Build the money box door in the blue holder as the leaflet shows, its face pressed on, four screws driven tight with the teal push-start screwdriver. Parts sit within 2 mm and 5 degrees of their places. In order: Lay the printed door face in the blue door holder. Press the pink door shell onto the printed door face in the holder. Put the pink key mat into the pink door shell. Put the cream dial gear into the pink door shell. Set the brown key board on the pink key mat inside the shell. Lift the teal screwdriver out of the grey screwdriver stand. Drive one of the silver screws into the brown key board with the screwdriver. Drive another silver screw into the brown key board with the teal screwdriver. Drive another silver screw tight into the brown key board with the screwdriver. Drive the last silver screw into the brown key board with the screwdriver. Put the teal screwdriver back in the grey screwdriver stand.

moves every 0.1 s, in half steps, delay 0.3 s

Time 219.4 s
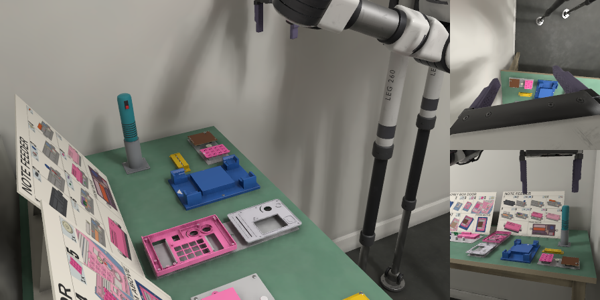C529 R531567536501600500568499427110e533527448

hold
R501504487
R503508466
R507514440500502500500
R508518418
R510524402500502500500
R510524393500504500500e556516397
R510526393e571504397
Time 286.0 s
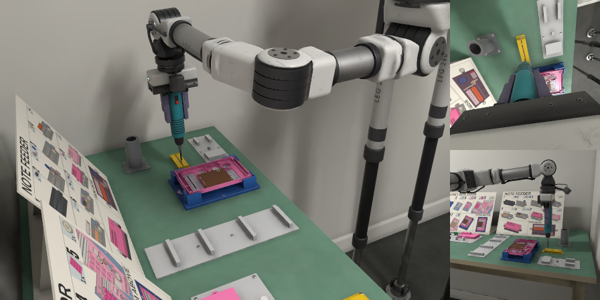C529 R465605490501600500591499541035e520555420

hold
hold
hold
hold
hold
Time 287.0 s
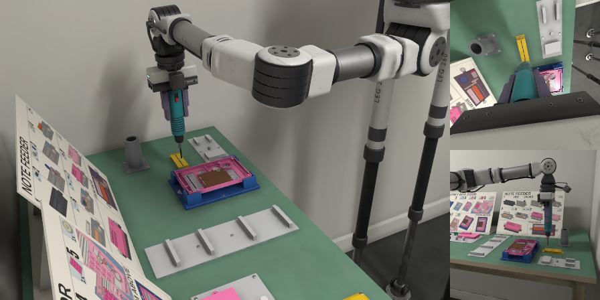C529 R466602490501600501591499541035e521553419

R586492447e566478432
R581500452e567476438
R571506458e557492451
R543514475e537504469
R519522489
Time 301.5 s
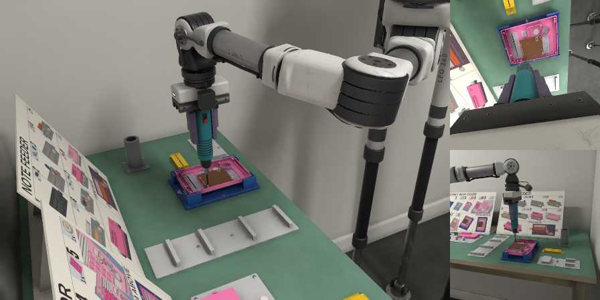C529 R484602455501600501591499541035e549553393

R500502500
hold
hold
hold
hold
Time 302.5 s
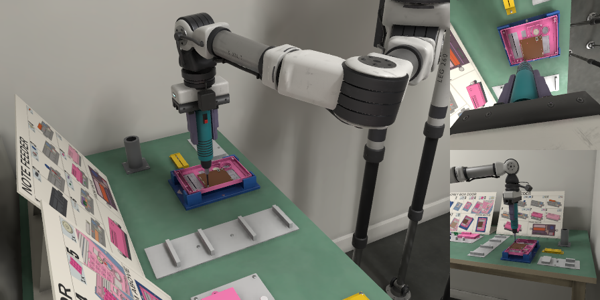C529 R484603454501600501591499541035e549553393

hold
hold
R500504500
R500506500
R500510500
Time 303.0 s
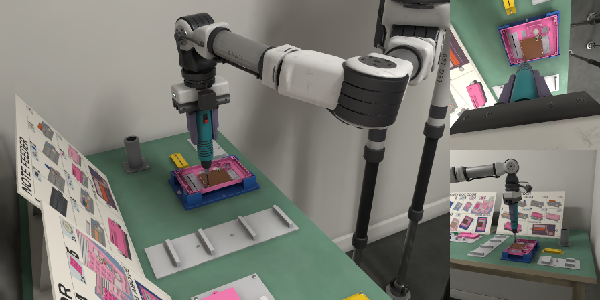C529 R484603454501600501591499541035e549553393

R500512500
R500512500
R500514500
hold
hold
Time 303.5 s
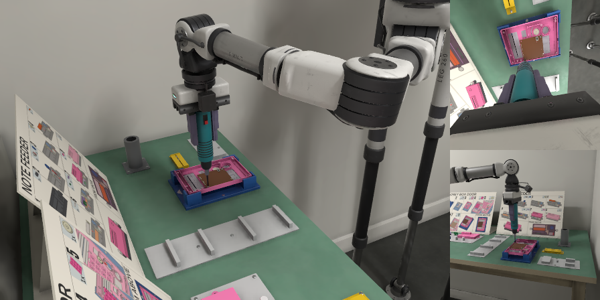C529 R484603454501600501591499541035e549553392

hold
R500508500
R500498500
R497482503
R494468511
R482468538
R466482567
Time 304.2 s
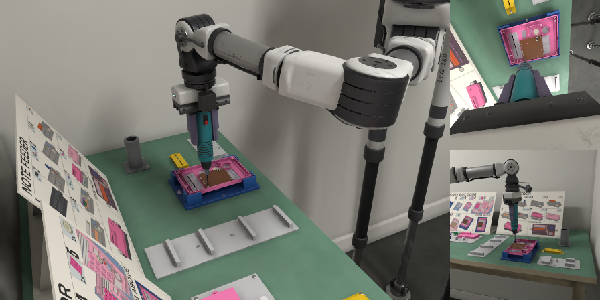C529 R484603454501600501591499541035e549552393

R455492583
R455498587
R456498589
R456498589
R453498588
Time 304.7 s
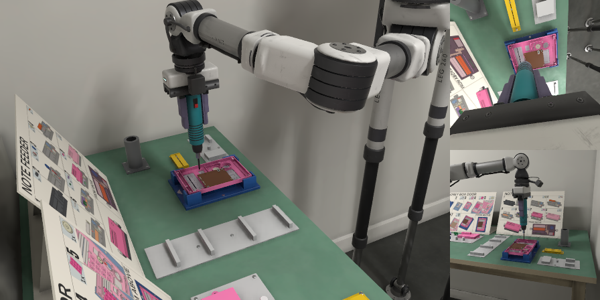C529 R476598469501600500591498541035e534549404

R456504585e446506571
R466520567
R476536545
R488536523
R497526508
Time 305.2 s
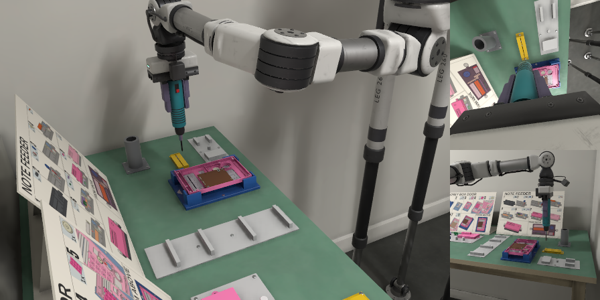C529 R464599493501600500591499541035e519549423

R501514502
R502508499
hold
hold
hold
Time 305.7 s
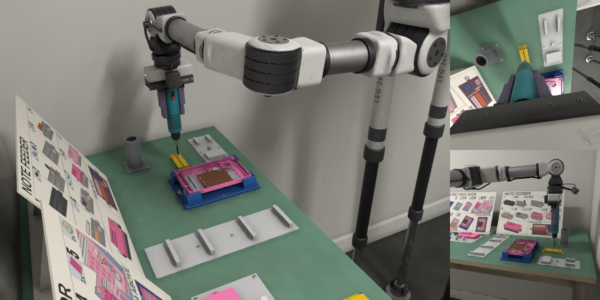C529 R462606497501600500591499541035e517552426

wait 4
R498502501
R496506502
R496506502
hold
R501500502
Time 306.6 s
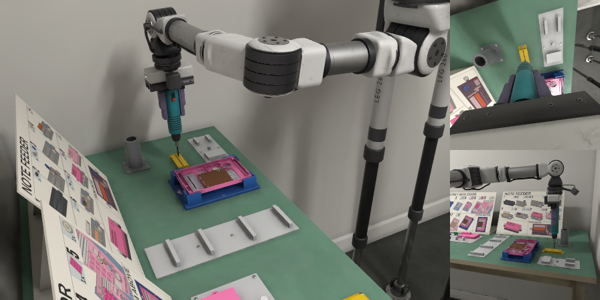C529 R462607497501600500591499541035e517553426

hold
hold
hold
R501498497
hold
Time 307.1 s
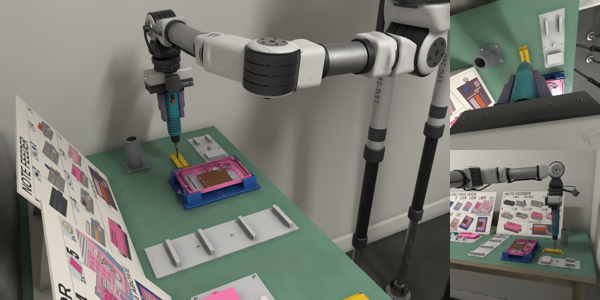C529 R461608497501600500591499541035e517553426

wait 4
R501498502
hold
hold
hold
R500500500
hold
R500502500
R500502500
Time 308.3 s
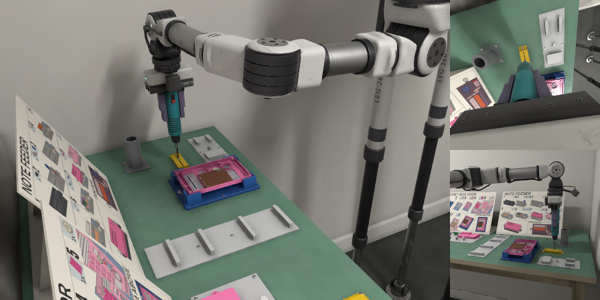C529 R462608497501600500591499541035e517553426

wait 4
R500498500
R500494500
R500490500
R502486499
R502476499
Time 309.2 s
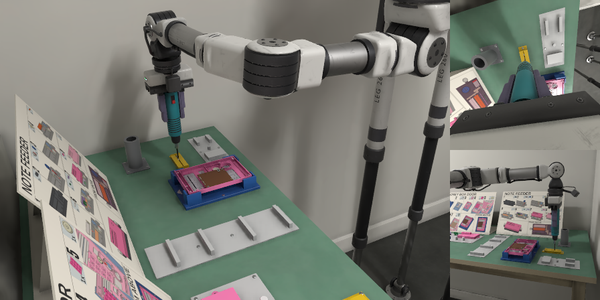C529 R462608497501600500591499541035e517553426

R502462495
R512452477
R525452457
R535468435
R542486421
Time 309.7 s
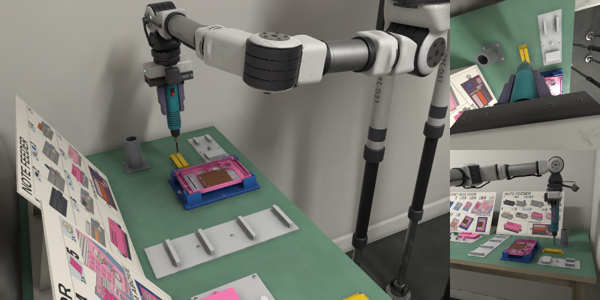C529 R463601495501600500591499541035e518549424

R547498417
R546500419
R539504429e554510444
R531510445e543518457
R517516469e525514476
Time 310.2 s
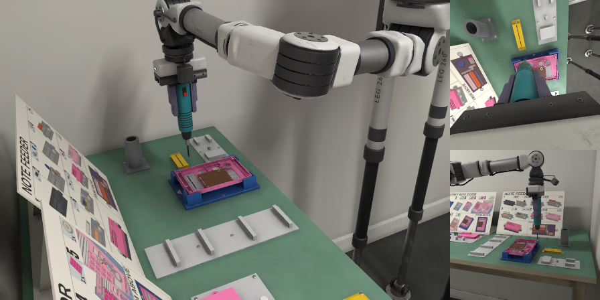C529 R474597475500600501591499541035e532548407

R506516489
R502512499
R500506500
hold
hold
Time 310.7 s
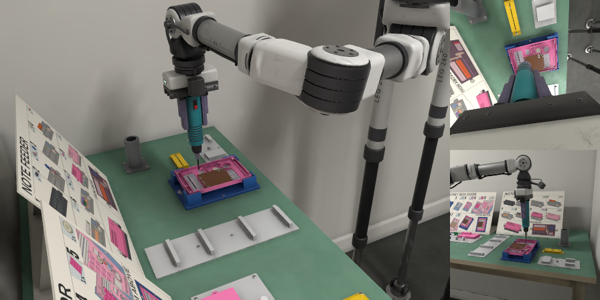C529 R478601468501600501591499541035e538551401

R500498500
hold
hold
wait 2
R500502500
R501504497
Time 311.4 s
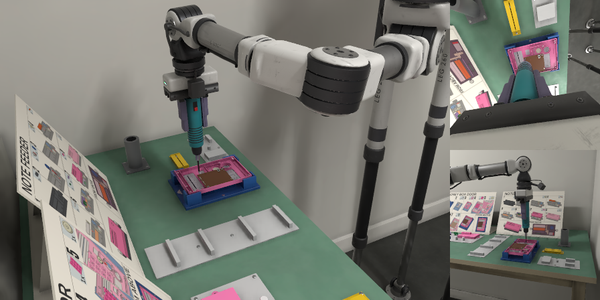C529 R478601467501600501591499541035e538551401

R501504497
R500504500
hold
hold
hold
